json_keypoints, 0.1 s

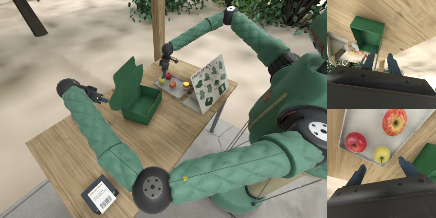R 832 -334 115, 16 7 -99, -41 91 0, 93. L 967 230 283, -4 -58 -81, 100 -2 -3, 35. Base. Camera 451 650 843, 24 -62 -74, -94 -35 -1
{"right": {"points": [813.2, -342.3, 233.6, 855.2, -384.9, 115.3, 808.4, -282.1, 115.5]}, "left": {"points": [971.1, 300.5, 379.9, 993.9, 229.8, 281.7, 939.3, 230.9, 283.4]}, "base": [0.0, 0.0, 0.000]}

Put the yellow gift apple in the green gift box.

{"right": {"points": [814.1, -343.2, 229.2, 856.4, -385.5, 110.8, 809.2, -282.9, 111.2]}, "left": {"points": [972.4, 301.9, 377.9, 995.2, 231.0, 280.0, 940.5, 232.1, 281.7]}, "base": [-0.1, -0.1, -0.001]}
